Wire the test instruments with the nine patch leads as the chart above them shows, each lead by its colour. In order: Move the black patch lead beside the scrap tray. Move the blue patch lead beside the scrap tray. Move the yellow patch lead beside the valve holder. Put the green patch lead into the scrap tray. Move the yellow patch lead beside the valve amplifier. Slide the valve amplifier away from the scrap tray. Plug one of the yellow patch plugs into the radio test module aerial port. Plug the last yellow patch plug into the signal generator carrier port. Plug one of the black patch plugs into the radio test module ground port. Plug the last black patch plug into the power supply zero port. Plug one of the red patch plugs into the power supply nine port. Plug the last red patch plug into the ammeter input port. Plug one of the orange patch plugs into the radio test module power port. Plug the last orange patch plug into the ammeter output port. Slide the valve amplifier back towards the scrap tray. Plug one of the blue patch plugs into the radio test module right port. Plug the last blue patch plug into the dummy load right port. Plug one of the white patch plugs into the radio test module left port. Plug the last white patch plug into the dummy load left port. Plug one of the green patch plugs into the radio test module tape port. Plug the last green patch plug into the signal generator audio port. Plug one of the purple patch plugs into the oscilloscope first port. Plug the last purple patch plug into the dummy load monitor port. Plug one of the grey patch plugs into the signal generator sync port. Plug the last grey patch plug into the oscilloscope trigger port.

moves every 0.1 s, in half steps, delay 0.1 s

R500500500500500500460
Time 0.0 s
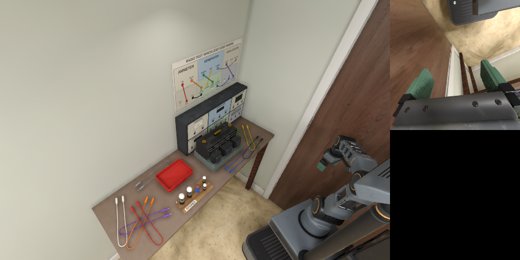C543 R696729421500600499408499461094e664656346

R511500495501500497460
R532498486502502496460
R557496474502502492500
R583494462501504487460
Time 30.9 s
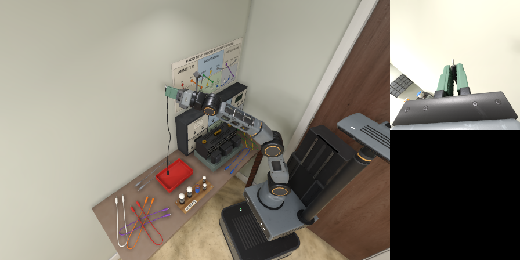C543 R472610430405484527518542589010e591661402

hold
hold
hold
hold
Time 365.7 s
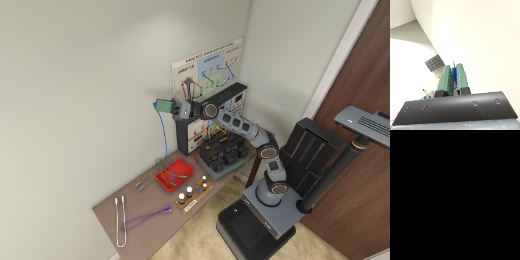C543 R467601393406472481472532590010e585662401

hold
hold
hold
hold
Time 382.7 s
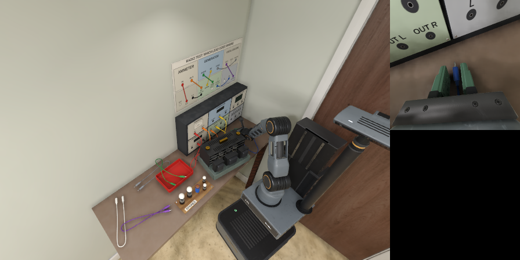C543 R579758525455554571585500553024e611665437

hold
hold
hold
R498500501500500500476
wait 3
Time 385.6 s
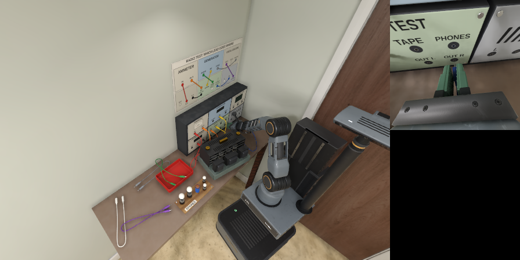C543 R567747529447554566571486569010e609664435

R493500507
R493500504
hold
hold
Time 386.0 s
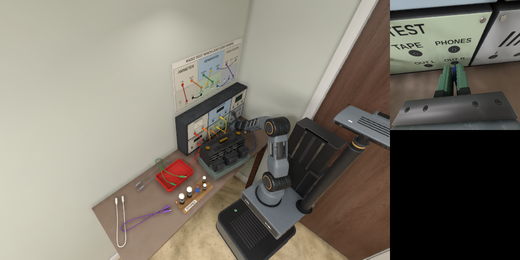C543 R566747530447554565571486569010e609664436

R493500507
R489500512
R486500514
R485500517
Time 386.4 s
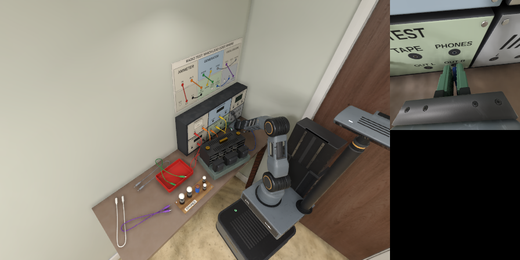C543 R565747531447554565571486569010e608664437

R482498519
R478498522
R482498519
hold
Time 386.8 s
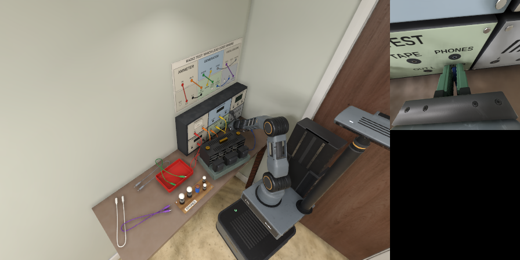C543 R564747532448555565571486569010e607665437

hold
R493498507
R500500500503498505514
R502500499
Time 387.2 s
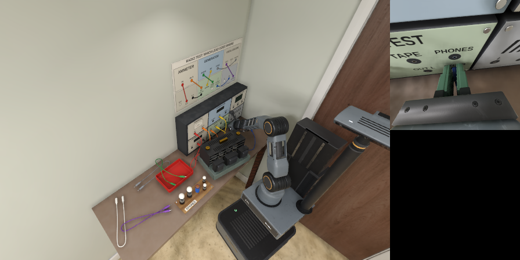C543 R564747532447555565571486569010e608665437

hold
hold
hold
hold
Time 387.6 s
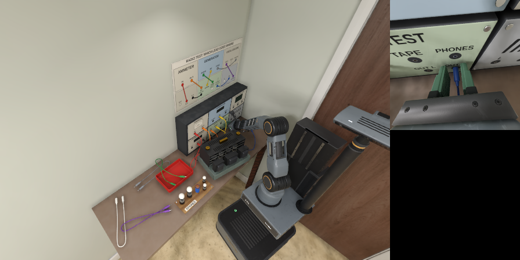C543 R564747532446553565571487569024e608665437

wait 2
R503496498500500500517
R509484489501498502500
R521468481502498506500
R546450486504506517500
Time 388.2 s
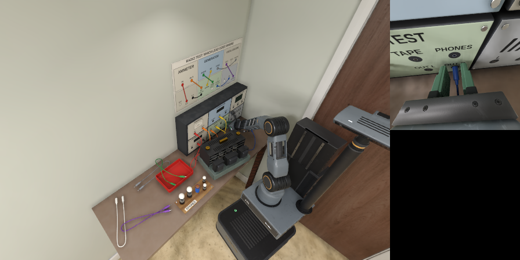C543 R566745531445553565570487570030e610663434

R575444498504514521500
R608468508502526513500
R630502512498536501500
R643520514496542498500
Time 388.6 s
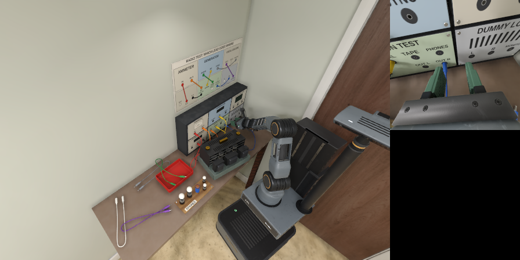C543 R580737530447546571578493562041e614660429

R645526512495544496500
R625544508492540498500
R601562508487532502500
R560564504488520503500
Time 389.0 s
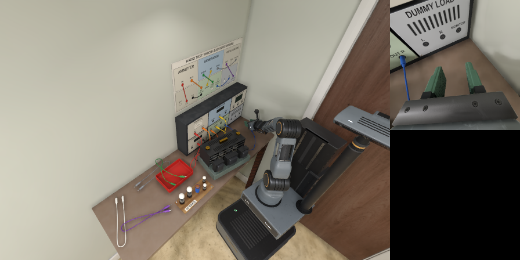C543 R611744532472550582594495535041e621661431

R526554502489510502500
R504532499
hold
hold
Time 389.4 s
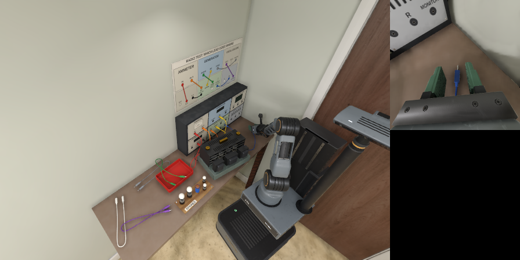C543 R617753533477554581596498529041e622663435

hold
R500500500500502500483
R500504500
R498510501499502503500
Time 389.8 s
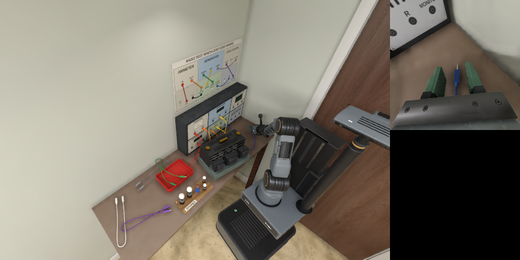C543 R617753533478554581596498528041e622663435

R498512501499504503500
R498512501499504503500
R498512501
R498512501
